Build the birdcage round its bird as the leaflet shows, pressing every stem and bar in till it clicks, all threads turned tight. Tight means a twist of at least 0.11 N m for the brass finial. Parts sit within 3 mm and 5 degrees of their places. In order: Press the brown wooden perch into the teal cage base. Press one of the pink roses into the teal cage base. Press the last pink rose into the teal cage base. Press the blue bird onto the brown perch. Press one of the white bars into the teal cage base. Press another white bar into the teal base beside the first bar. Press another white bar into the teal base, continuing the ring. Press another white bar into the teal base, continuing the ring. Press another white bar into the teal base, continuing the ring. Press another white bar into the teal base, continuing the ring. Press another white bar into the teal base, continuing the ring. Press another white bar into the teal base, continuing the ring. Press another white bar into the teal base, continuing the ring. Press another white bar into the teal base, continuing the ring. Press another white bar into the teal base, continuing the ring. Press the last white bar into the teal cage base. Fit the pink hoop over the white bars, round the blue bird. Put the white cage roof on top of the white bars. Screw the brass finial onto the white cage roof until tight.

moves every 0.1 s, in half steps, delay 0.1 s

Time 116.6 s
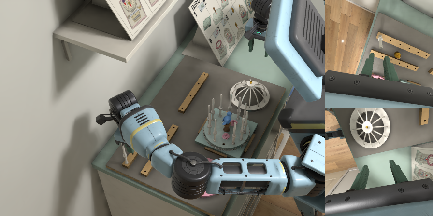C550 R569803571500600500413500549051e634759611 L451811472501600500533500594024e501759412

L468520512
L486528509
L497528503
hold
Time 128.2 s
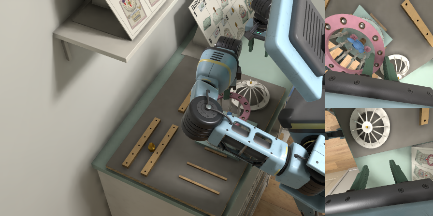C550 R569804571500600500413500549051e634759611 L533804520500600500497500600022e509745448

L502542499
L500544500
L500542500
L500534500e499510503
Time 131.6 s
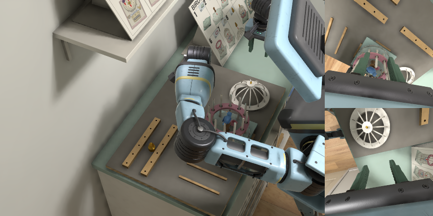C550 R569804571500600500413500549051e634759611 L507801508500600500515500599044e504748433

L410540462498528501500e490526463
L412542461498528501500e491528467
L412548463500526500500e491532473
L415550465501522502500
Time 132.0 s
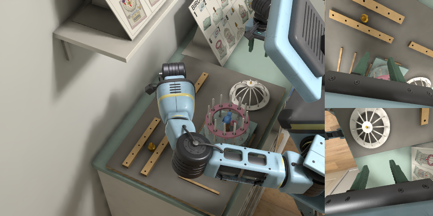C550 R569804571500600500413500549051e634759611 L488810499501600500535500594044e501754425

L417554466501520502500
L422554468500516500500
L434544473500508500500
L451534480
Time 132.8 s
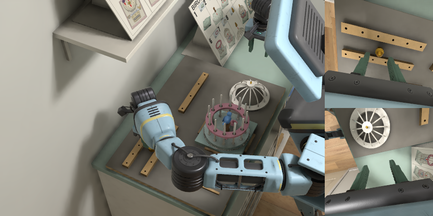C550 R569804571500600500413500549051e634759611 L466826490501600500547500588044e500766422

hold
hold
R497490490 L501512502
R493480479 L503528503500502500500
R484490457 L505544503e499514504
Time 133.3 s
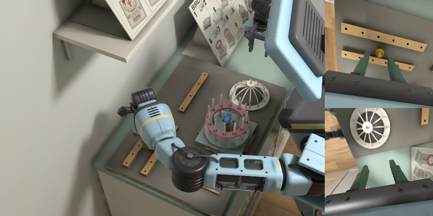C550 R568803570500600500413500549051e633759611 L466827490500600500547500588044e500766422

R476510438 L503550501
R475534430 L501540502
R478548432 L500526500500500500460
R483546442 L502514499500500500460
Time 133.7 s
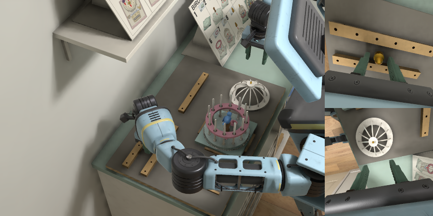C550 R564804559500600500413500549051e622757608 L466837490500600500548500588044e499770423

R486536456 L500504500500500500460
R492528475e476506491
R496524489e491502497 L500500500500500500460
hold
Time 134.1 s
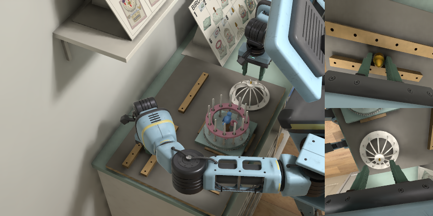C550 R561813549500600500413500549051e613760605 L466838490501600500548500588025e499771423

L500496500
R502500499 L500478500
L502456499500496500500
L511430490500480500500e503460476
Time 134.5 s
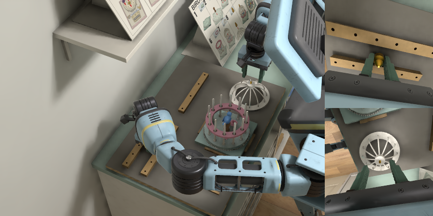C550 R561814549500600500413500549051e613760605 L466837490501600500548500588024e499770422

L523412480500460500500e503448465
L529402474500438500500e504446461
L533404472500422500500e507450464
L531404473500414500500e510452465
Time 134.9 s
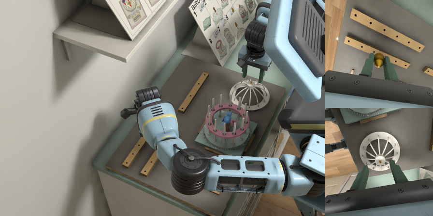C550 R561814549500600500413500549051e613760605 L470819487500600500522500598024e500761416

L531406473500412500500e512454467
L532406471500414500500e515450468
L536408467499420498500e517454467
L539420464499438498500e518460465
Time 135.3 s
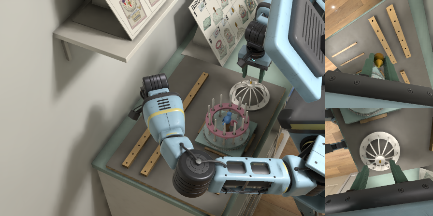C550 R561814549500600500413500549051e613760605 L477799481499600501459499591024e503750408

L538438462498460501500
L531466471500480500500
L519490481
L508502491
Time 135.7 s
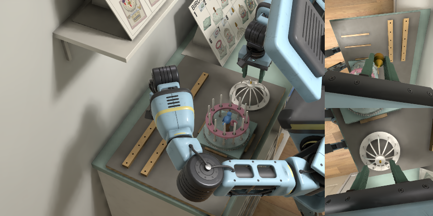C550 R561814549500600500413500549051e613760605 L485786474499600501432499573024e506744401

hold
hold
R497522503
R493542504
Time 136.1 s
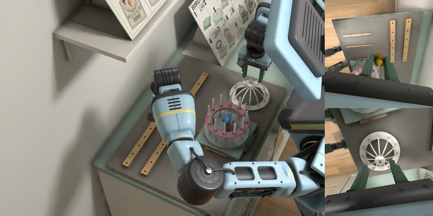C550 R561814549500600500413500549051e613760605 L486786472500600501432500573024e506744399

R494546502
R498538501
R502522499
R500508500
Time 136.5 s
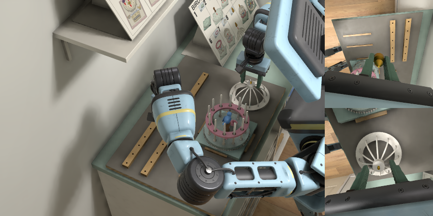C550 R560823549500600500413500549051e612765606 L486786473500600501432500573024e506744399

hold
R500500500500500500460
R500498500500500500460
R500498500500500500460
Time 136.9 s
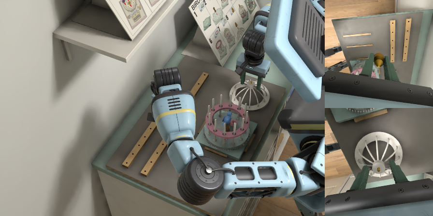C550 R560824549500600500413500549047e612766606 L486786472500600501432500573024e506744399

R500500500500500500467
hold
hold
R500496500
R500480500
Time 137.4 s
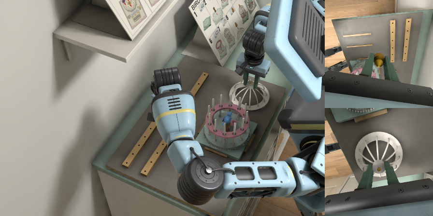C550 R560824549500600500413500549028e612766606 L486786473500600501432500573024e506744399

R500458500
R499432498
R496410495500502500500e497450490
R492400490500504500500e491444486 L500500500
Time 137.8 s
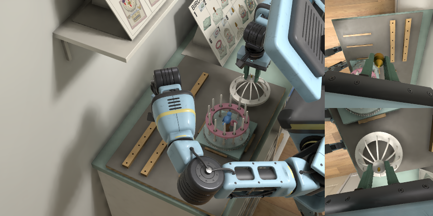C550 R560813549500600500413500549028e612762605 L486786473500600501432500573024e506744399

R488400483500504500500e483446480
R482406470499506498500e470448472
R474410458500506500500e458444461
R464426442500506500500e447448452
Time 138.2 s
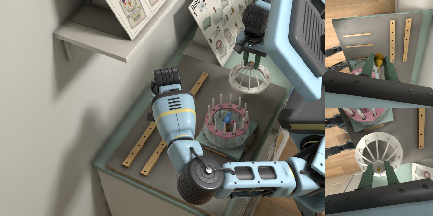C550 R557792544500600500415500552028e609750601 L486786473500600501432500573024e506744399

R458444428500506500500
R452466417500506500500
R449482414500506500500
R450496411500506500500e434480427
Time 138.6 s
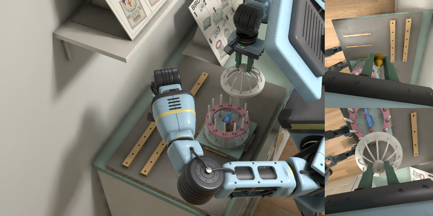C550 R547781528501600500417500556028e596741589 L486786473500600501432500573024e506744399

R452502410501506502500e440484425
R456506416e448492431
R463510430e457498440
R474512454e472502461
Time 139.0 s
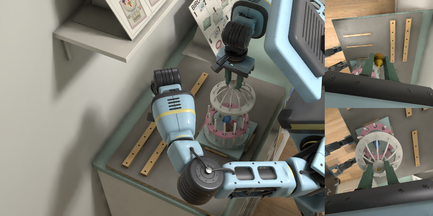C550 R537782510500600500419500559028e582737573 L486786472500600501432500573024e506744399

R486512475
R495508491
hold
hold
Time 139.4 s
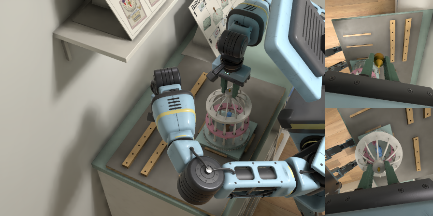C550 R534784505500600500419500559028e578738567 L486786473500600501432500573024e506744399

hold
R498504501498502501500
R498510501
R498512501
R500512500
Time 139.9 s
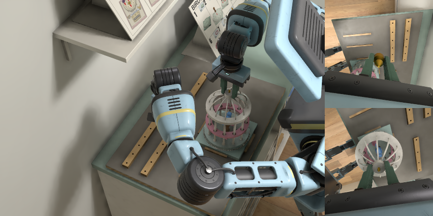C550 R534785505500600499420500559028e578739568 L486786473500600501432500573024e506744399

R500512500
R500510500
R500508500
R500506500
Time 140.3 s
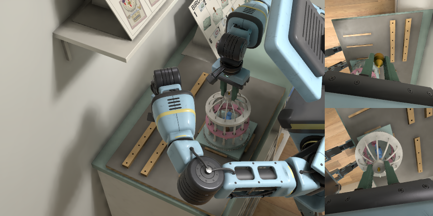C550 R534788505500600499420500559028e577740568 L486786473500600501432500573024e506744399

R500504500
hold
hold
R500502500500500500517
hold
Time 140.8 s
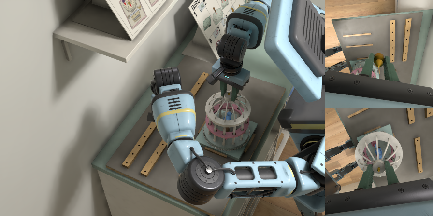C550 R534788505499600500420500559028e577740568 L486786473500600501432500573024e506744399

hold
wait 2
R500498500
R500486500
R500466500
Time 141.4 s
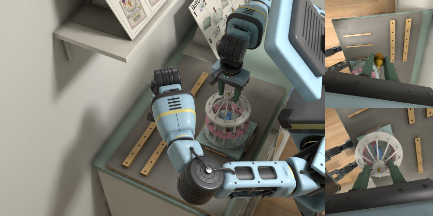C550 R534788505499600500420500559045e577741568 L486786473500600501432500573024e506744399

R508454510 L505490503
R518454530e526476521 L513476508
R533464557500500500507e540484546 L533468523
R547480579e554496569 L557472540498498501500
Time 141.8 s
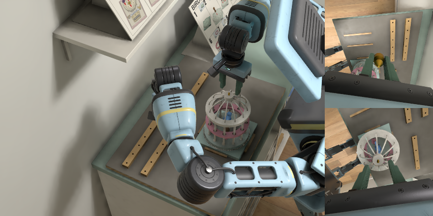C550 R536780507499600500419500559045e580737570 L488784473500600501432500573024e507743400

R556494593e565510582 L576480551
R557502599e573514581 L586484556
R557508599e575522576 L587488556
R557510597e580524571 L587490554
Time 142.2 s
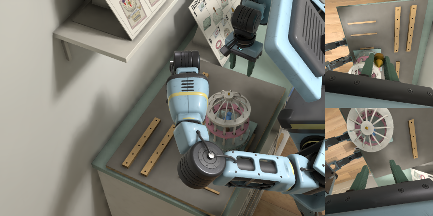C550 R547778526499600499419500559052e594738586 L502779483500600500431500572024e507738408

R557512597e584526563 L587492554502498499500
R557510597e588528558 L587496556
R557510597e592528550 L583500555
R554510594 L573500550
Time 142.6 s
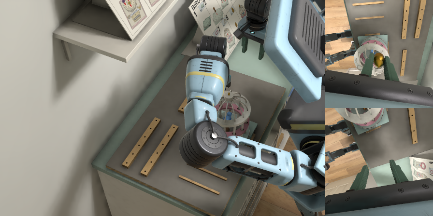C550 R559780547499600499419500559052e612744601 L521778495499600500430499572024e509732420

R547510581501500497500 L555504539
R537506562 L533508523
R523504539 L516508510
R509502516 L505504503
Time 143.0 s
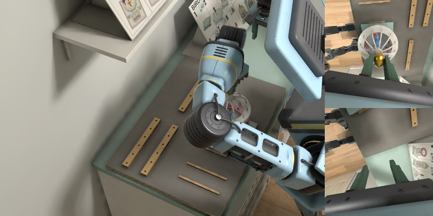C550 R570782565500600499419500559052e629750608 L533778504499600500430499572024e512729430

hold
hold
L497504499
L497506497
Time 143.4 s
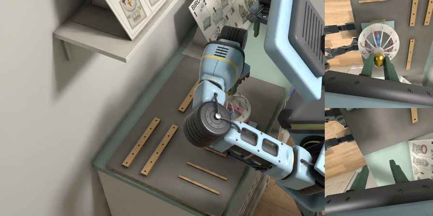C550 R571782567500600500419500559052e631751609 L534779504500600500430500572024e512730431

L499508498
L500510500
L500512500
L500510500
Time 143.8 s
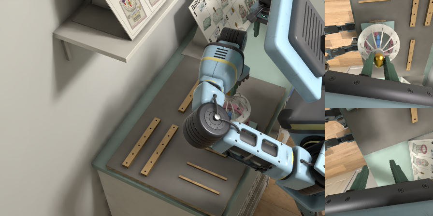C550 R571782567500600500419500559052e631751609 L534781504500600500430500572024e511730431

L500506500
hold
hold
hold
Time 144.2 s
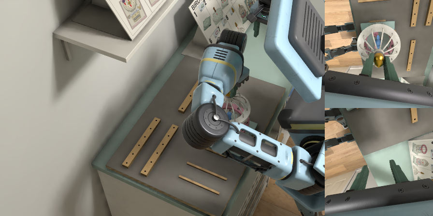C550 R571782567500600500419500559052e631751609 L534782504500600500430500572024e511731431

L500502500
L500504500
L500506500
L500504500500504500500
L500506500500524500500e500500500
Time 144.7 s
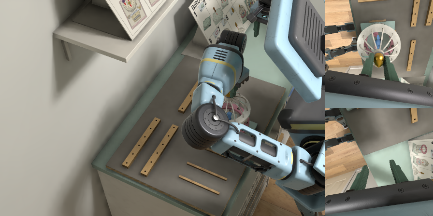C550 R571782567500600500419500559052e631751609 L534783504500600500431500572024e511731431

L500506500500550500500
L500504500500584500500
L500504500499608498500
L500504500499618498500
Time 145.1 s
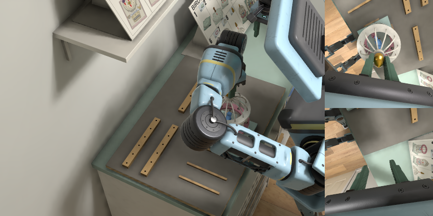C550 R571782567500600500419500559052e631751609 L534783504500600500470500595024e510734431

L502504499500620500500e488530508
L503504501500620500500
L501504502500622500500
L500504500500622500500e491530511
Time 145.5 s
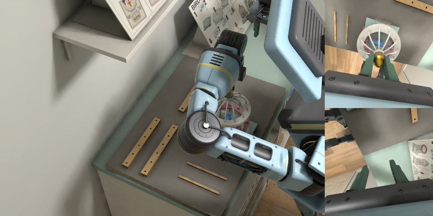C550 R571782567500600500419500559052e631751609 L534783504500600500554500584024e507740433

L500504500500620500500
L500504500500620500500
L500504500498622501500e494528513
L500504500498622501500
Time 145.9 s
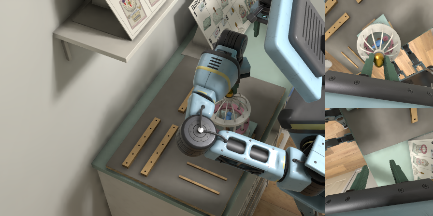C550 R571782567500600500419500559052e631751609 L534783504500600500599500511024e505747435

L500504500500622500500
L500504500500620500500e497524509
L500504500500620500500
L500504500500620500500
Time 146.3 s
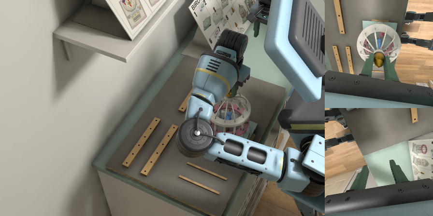C550 R571782567500600500419500559052e631751609 L534783504500600500571500430024e504752438

L500504500500622500500
L500504500500622500500e497524509
L500504500500622500500
L500504500500620500500
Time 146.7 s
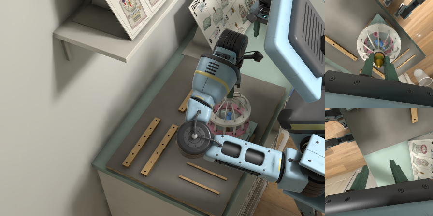C550 R571782567500600500419500559052e631751609 L534783504500600500490500401024e503758440

L500502500500620500500e499522509
Re502496499 L500502500500616500500
L500502500500612500500e500502500
L500504500500614500500e501492497
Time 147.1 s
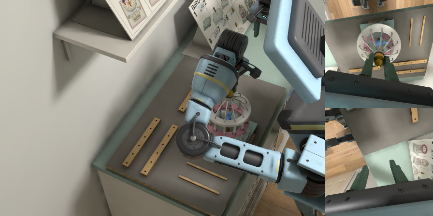C550 R571782567500600500419500559052e631751609 L534783504500600500417500444024e503762442

L498504501500614500500
L498502501500580500500
L500502500500532500500
hold
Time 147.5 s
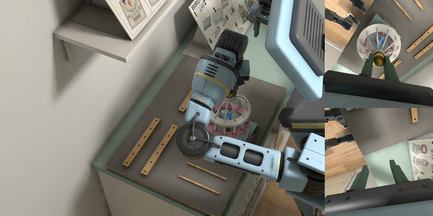C550 R571782567500600500419500559052e631750609 L534783504500600500400500507024e503762442

hold
L500502500500476500511e498480488
L500500500500446500500
L500498500500416500500
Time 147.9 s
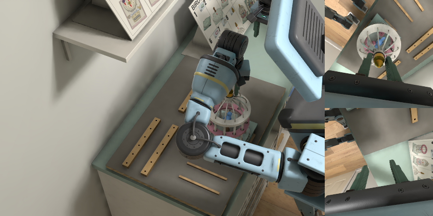C550 R571783567500600500419500559052e631750609 L534784504500600500400500496035e503761441

L501496502500394500500
L498500501500384500500
L500500500500382500500e500478487
L500500500500382500500
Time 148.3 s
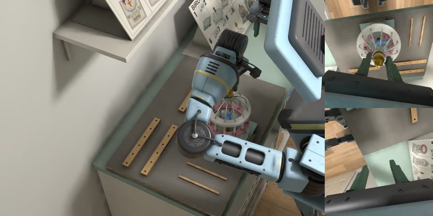C550 R571782567500600500419500559052e631750608 L534783504500600500432500427035e503757440

L500500500500382500500
L500502500500380500500e503476489
L500498500500382500500
L500498500500382500500
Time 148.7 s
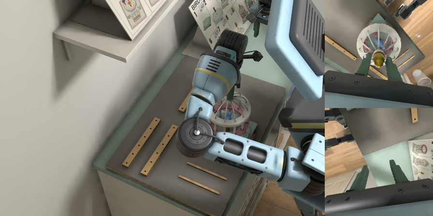C550 R571782567500600500419500559052e631750609 L534783504500600500514500401035e504752437

L500500500500382500500e506472492
L499500498500382500500
L500500500500382500500
L500502500500380500500e508472491
